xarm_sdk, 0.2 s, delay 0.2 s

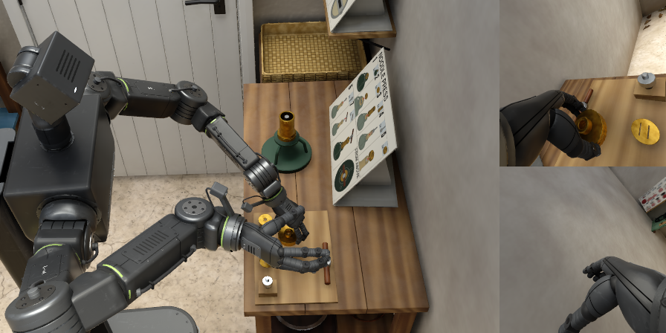R 525 -304 625, 96 27 -4, 27 -96 2, 81, tips 13 -10 103, 18 89 104, 3 90 105, -11 90 102, -24 88 86. L 538 52 95, 0 0 -100, -78 62 0, 51, tips 12 -6 105, 20 -70 105, 5 -70 106, -9 -34 48, -18 -34 43. Base. Camera 410 -873 1473, 2 65 -76, 100 -8 -4
right.set_servo_cartesian([525.3, -303.8, 625.4, 156.1, -87.4, 39.9])
right.set_gripper_position(850)
right.move_thumb(12.5, -10.4, 103.3)
right.move_index(17.8, 89.0, 104.3)
right.move_middle(3.3, 89.6, 105.3)
right.move_ring(-10.6, 89.9, 102.2)
right.move_little(-23.7, 87.9, 85.8)
left.set_servo_cartesian([538.1, 52.1, 95.0, -179.9, 0.2, -128.6])
left.set_gripper_position(538)
left.move_thumb(12.3, -6.1, 104.8)
left.move_index(20.1, -69.7, 105.3)
left.move_middle(5.1, -69.8, 105.6)
left.move_ring(-8.6, -34.2, 48.2)
left.move_little(-17.9, -34.3, 43.3)
base.move(0.0, 0.0, 0.0)

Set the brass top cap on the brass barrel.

right.set_servo_cartesian([525.0, -303.0, 625.6, 157.4, -87.3, 38.5])
left.set_servo_cartesian([546.2, 138.0, 139.4, -180.1, -0.2, -108.4])
left.set_gripper_position(380)
left.move_thumb(13.3, -22.1, 103.7)
left.move_index(19.2, -61.6, 104.5)
left.move_middle(5.2, -62.7, 104.5)
left.move_ring(-8.5, -35.2, 47.2)
left.move_little(-17.9, -35.3, 42.3)
base.move(-0.1, 0.1, 0.0)
